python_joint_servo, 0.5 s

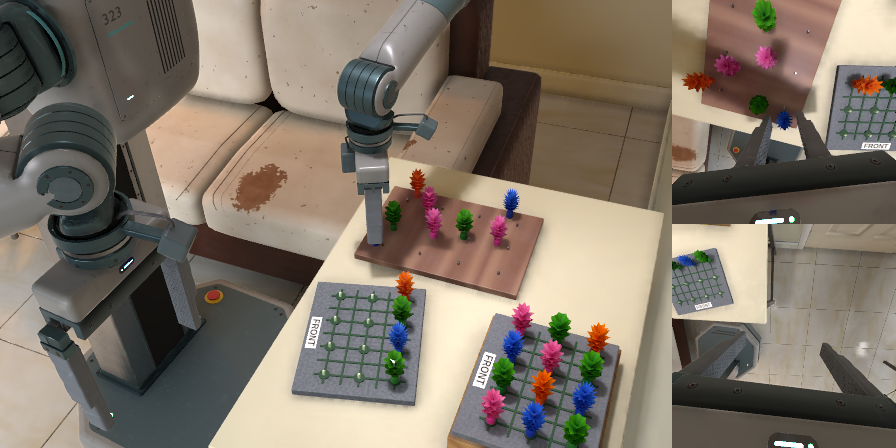R joints 104 74 -85 112 -79 105 -140, 489 -458 272, 0 0 -100, 0 -100 0, 128. L joints 91 22 -106 116 -96 76 -55, 487 41 54, 0 0 -100, 49 -87 0, 42. Torso joints 684. Base. Camera 923 -758 867, -40 63 -66, 87 48 -7
right.servo_j([1.813, 1.283, -1.485, 1.961, -1.383, 1.836, -2.435])
right.gripper.move(0.128)
left.servo_j([1.591, 0.383, -1.843, 2.031, -1.677, 1.322, -0.965])
left.gripper.move(0.042)
torso.move(0.684)
base.move(0.000, 0.000, 0.000)

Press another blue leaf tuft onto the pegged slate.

left.servo_j([1.572, 0.379, -1.854, 2.020, -1.698, 1.314, -0.967])
left.gripper.move(0.002)
